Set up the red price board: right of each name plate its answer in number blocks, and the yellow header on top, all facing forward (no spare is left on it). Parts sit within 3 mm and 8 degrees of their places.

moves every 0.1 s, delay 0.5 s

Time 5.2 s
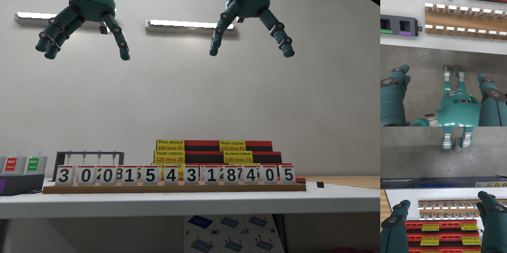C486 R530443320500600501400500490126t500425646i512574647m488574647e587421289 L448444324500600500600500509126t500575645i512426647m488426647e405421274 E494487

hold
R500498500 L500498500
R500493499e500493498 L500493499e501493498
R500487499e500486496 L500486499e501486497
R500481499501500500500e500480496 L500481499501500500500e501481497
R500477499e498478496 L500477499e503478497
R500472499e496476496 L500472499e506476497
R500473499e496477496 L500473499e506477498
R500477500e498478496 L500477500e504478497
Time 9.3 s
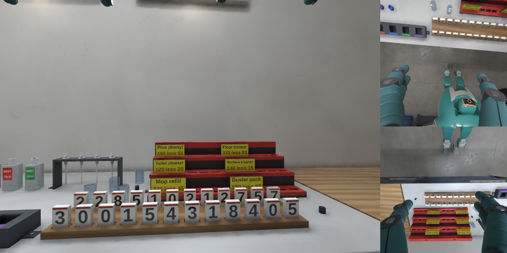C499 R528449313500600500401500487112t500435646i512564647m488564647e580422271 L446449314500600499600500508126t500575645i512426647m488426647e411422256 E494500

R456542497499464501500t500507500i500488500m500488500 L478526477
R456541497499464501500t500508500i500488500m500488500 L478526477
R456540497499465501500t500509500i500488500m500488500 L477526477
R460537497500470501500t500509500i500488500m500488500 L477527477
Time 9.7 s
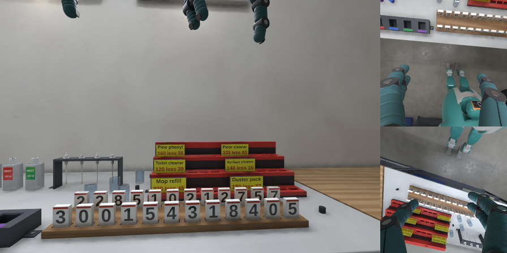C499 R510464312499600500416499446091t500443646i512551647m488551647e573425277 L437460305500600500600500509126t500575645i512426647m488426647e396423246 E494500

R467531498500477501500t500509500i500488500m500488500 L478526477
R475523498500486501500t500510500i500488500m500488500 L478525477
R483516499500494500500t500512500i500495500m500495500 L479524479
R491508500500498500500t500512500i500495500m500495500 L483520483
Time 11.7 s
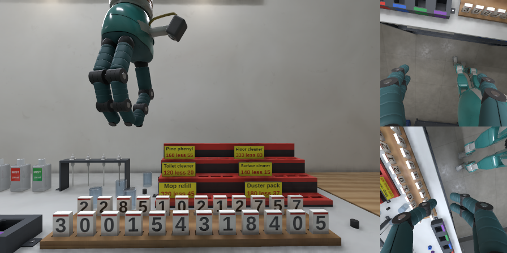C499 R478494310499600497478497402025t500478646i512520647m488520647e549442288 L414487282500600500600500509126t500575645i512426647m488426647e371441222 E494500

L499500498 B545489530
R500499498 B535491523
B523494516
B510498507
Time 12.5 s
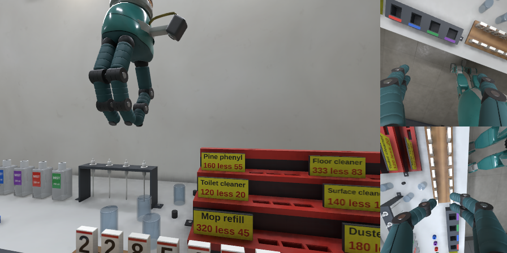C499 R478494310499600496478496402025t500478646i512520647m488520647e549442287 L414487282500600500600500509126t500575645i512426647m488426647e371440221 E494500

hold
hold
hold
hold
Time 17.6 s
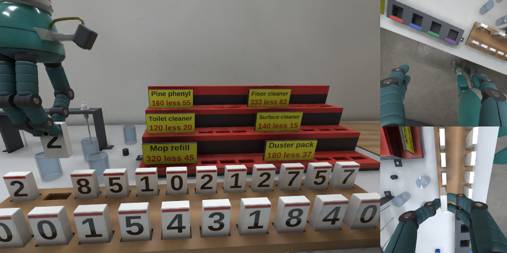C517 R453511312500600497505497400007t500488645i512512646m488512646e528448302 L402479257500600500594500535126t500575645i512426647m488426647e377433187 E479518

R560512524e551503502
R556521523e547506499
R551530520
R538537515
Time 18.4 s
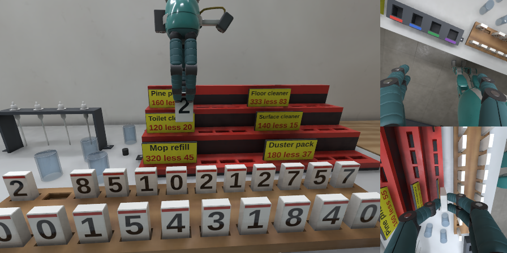C517 R503511331500600496505496400007t500488645i512512646m488512646e574447307 L402479257500600500594500535126t500575645i512426647m488426647e377433187 E479518

hold
R500500500
hold
hold
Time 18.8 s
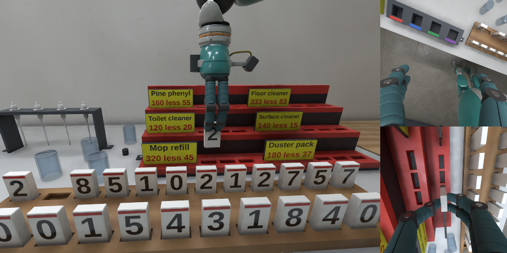C517 R512526335500600496505496400007t500488645i512512646m488512646e578454308 L402479257500600500594500535126t500575645i512426647m488426647e377433187 E479518

R497503499
R494505498
R496506499
R499505500
R500506500500501501500
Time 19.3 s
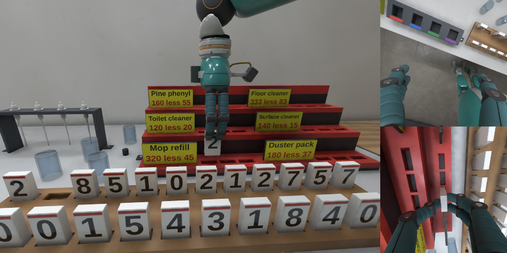C517 R512529335500600496505496400007t500488645i512512646m488512646e578455308 L402479257500600500594500535126t500575645i512426647m488426647e377433187 E479518

R500507500
R500508500
R500508500
R500508500
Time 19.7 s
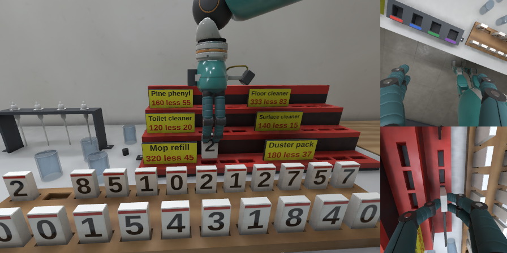C517 R510531334501600496505496400007t500488645i512512646m488512646e577456309 L402479257500600500594500535126t500575645i512426647m488426647e377433187 E479518

R500507500
R500504500
hold
hold
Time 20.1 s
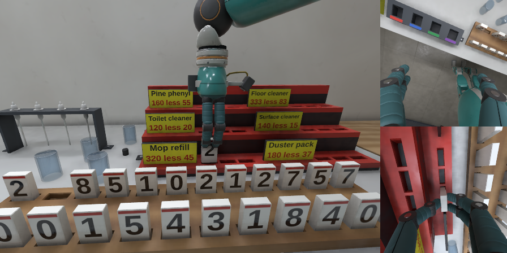C517 R510534334500600496505496400007t500488645i512512646m488512646e577458309 L402479257500600500594500535126t500575645i512426647m488426647e377433187 E479518

R500501500t500506497i500495498m500495498
Rt500499500i500499500m500499500
R500501499t500499500i500502500m500502500
R500500499t500498500i500503500m500503500
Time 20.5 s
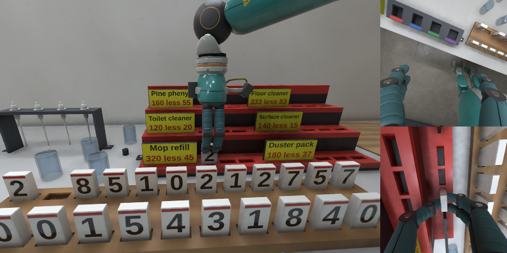C517 R510536334500600496505496400007t500488645i512512646m488512646e577458309 L402479257500600500594500535126t500575645i512426647m488426647e377433187 E479518

R500497499t500497500i500504500m500504500
R501490498t500492500i500507500m500507500
R502477498i500505500m500505500
R507467495t500496500
R525467486e527478488
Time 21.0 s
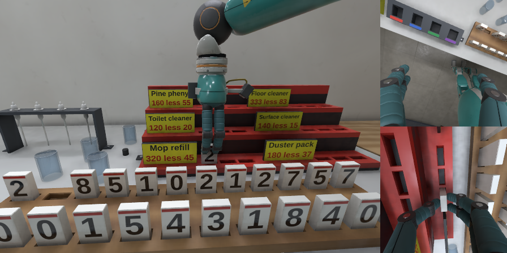C517 R510536334500600496505496400011t500486645i512514646m488514647e577459309 L402479257500600500594500535126t500575645i512426647m488426647e377433187 E479518

R543475476
R553488470499499499500
R555501468
R548512471
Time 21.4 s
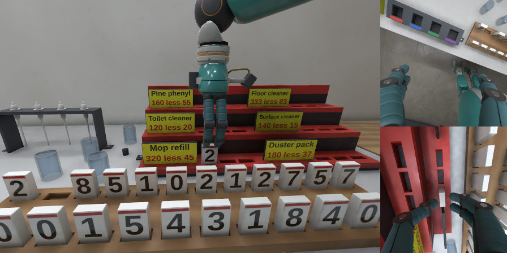C517 R512527333500600496505496400024t500479646i512520646m488520647e579454308 L402479257500600500594500535126t500575645i512426647m488426647e377433187 E479518

R538518477
R523521487
R510520495
R502513499
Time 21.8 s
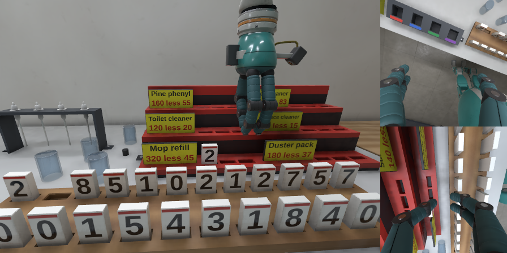C517 R533522321500600496506496400024t500479646i512520647m488520647e600448297 L402479257500600500594500535126t500575645i512426647m488426647e377433187 E479518

R500505500
hold
R500500500
hold
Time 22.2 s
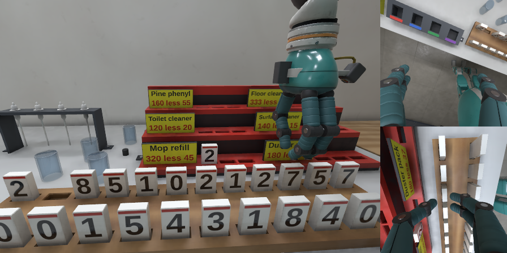C517 R544530314500600496506496400024t500479646i512520647m488520647e610451291 L402479257500600500594500535126t500575645i512426647m488426647e377433187 E479518

hold
R500507499501500500500t500505500i500495500m500495500
R500513498
R500513498501500500500t500505500i500495500m500495500
R500509499t500505500i500495500m500495500
R500505499t500505500i500495500m500495500
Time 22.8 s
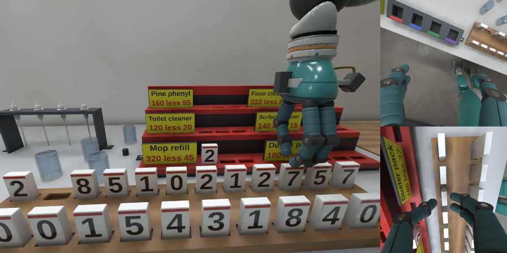C517 R544531314501600496506496400024t500479646i512520647m488520647e610451292 L402479257500600500594500535126t500575645i512426647m488426647e377433187 E479518

Rt500505500i500495500m500495500
Rt500501500i500499500m500499500
R501498501t500506497i500496498m500496498
R500488501t500510495i500493497m500493497e501492497
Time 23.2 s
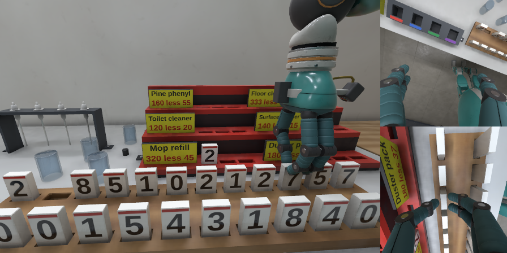C517 R544536313501600497506497400014t500484646i512515647m488515647e610453292 L402479257500600500594500535126t500575645i512426647m488426647e377433187 E479518

R498476502t500513494i500490496m500490496
R489466509
R479465519t500512495i500490496m500490496
R467479531
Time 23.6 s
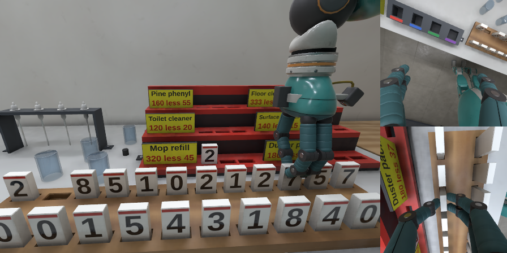C517 R544537313501600497506497400009t500486646i512513647m488513647e610453292 L402479257500600500594500535126t500575645i512426647m488426647e377433187 E479518

R459499538
R460509537e456507526
R467511531500501500500
R480513519
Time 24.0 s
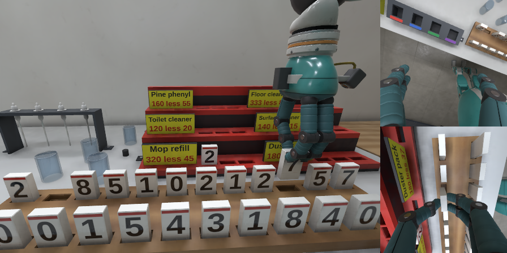C517 R541526316501600497505497400007t500488645i512512647m488512647e607449293 L402480257500600500594500535126t500575645i512426647m488426647e377433187 E479518

R492515507
R499512502
R500506501
hold
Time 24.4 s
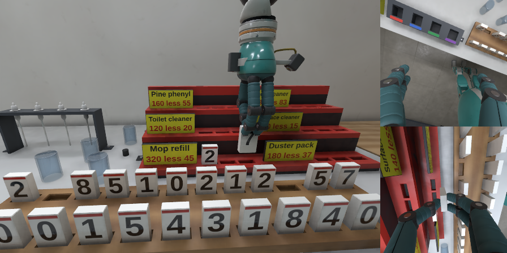C517 R525524331501600496505496400007t500488645i512512646m488512647e589451304 L402479257500600500594500535126t500575645i512426647m488426647e377433187 E479518

hold
hold
hold
R500503499499500501500
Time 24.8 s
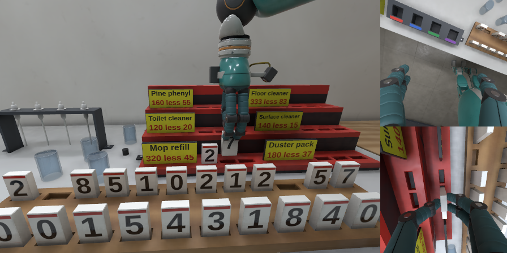C517 R521529335501600496505496400007t500488645i512512646m488512647e586454306 L402479257499600500594500535126t500575645i512426647m488426647e377433187 E479518

R499506499498500501500
R500507499
R500507500
R500508500
R500508500
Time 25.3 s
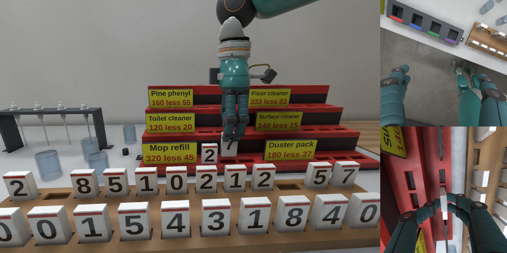C517 R521530335500600496505496400007t500488645i512512646m488512647e586454306 L402479257500600500594500535126t500575645i512426647m488426647e377433187 E479518

R500508500
R500507500
hold
hold
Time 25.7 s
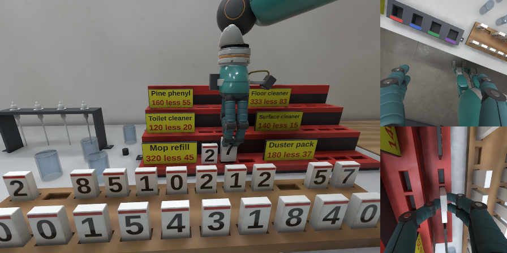C517 R521533335500600495505495400007t500488645i512512646m488512647e586456306 L402479257500600500594500535126t500575645i512426647m488426647e377433187 E479518

hold
R500501500t500506498i500495498m500495498
Rt500501500i500499500m500499500
Rt500499500i500502500m500502500
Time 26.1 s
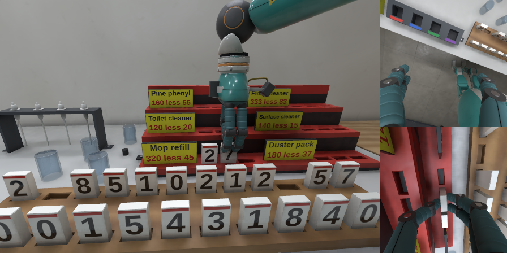C517 R521536335500600495505495400007t500488645i512512646m488512647e585457307 L402479257500600500594500535126t500575645i512426647m488426647e377433187 E479518

R500500499t500497500i500503500m500503500
R500497498t500496500i500504500m500504500
R500491498t500493500i500506500m500506500
R498478498
R495466495i500504500m500504500
